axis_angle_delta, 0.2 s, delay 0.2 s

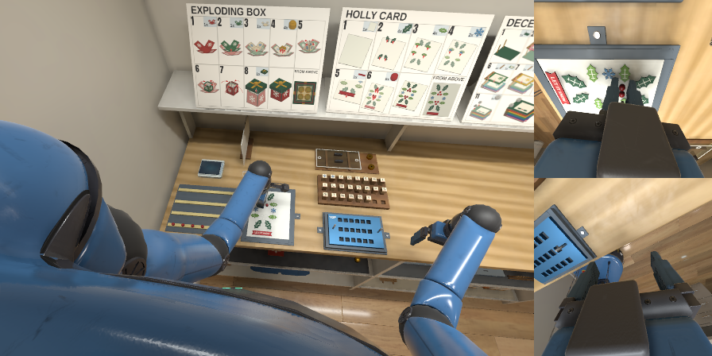R 521 -367 117, 0 0 -100, 0 -100 0, 94. L 496 221 21, 0 0 -100, 99 13 0, 17. Base. Head 23 58. Camera 94 27 919, 49 21 -85, 39 -92 0

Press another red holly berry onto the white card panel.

right position: 0.0 0.0 0.0
left position: 0.0 0.0 0.3; gripper: 1.7
base: 0.0 0.0 0.0
